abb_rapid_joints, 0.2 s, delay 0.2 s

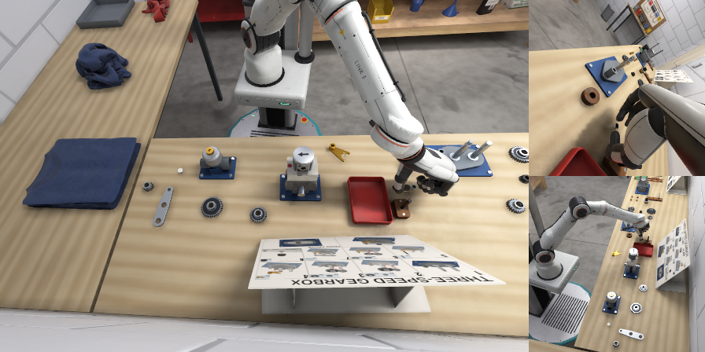R joints -41 39 83 -119 -47 85, 533 553 27, 26 10 -96, -34 94 0, 12, tips 24 43 155, 25 91 156, 9 62 105, -14 57 94, -30 55 85. Torso joints 405. Camera 921 226 721, -46 -16 -87, -19 98 -8
MoveAbsJ [-41.0,38.7,82.9,-119.4,-47.0,84.8], vmax, fine, tool0;
g_MoveTo 12.3;
Set_thumb [24.1,42.7,154.9];
Set_index [24.7,90.7,156.3];
Set_middle [8.9,61.9,105.2];
Set_ring [-14.2,57.0,94.0];
Set_little [-30.4,55.0,84.9];
Set_torso [404.9];

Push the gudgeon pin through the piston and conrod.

MoveAbsJ [-40.9,39.1,83.1,-118.8,-46.4,83.7], vmax, fine, tool0;
g_MoveTo 11.7;
Set_thumb [24.1,43.2,154.6];
Set_index [24.1,90.1,156.3];
Set_middle [8.9,61.9,105.4];
Set_ring [-14.0,57.4,94.2];
Set_little [-30.1,54.9,85.0];
